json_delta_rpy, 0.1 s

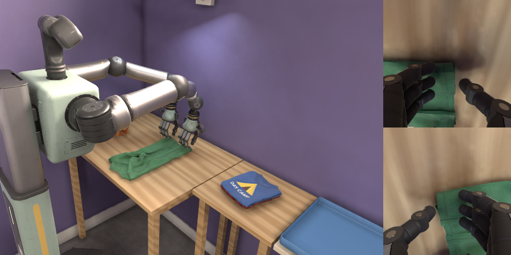R 659 -71 47, -6 6 -100, -100 1 6, 33, tips 0 -26 145, 23 25 147, 0 25 147, -23 25 147. L 651 76 46, -7 -6 -100, 100 -1 -7, 34, tips 0 27 145, 23 -25 147, 0 -25 147, -23 -25 146. Base. Camera -309 -1030 788, 65 63 -43, 72 -69 6

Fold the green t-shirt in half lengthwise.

{"right": {"position": {"x": 0.8, "y": 0.6, "z": -7.2}, "rotation": {"roll": 0.4, "pitch": 0.2, "yaw": 0.2}, "grip": 0.27}, "left": {"position": {"x": 0.7, "y": -0.2, "z": -7.3}, "rotation": {"roll": 0.0, "pitch": 0.0, "yaw": 0.7}}}
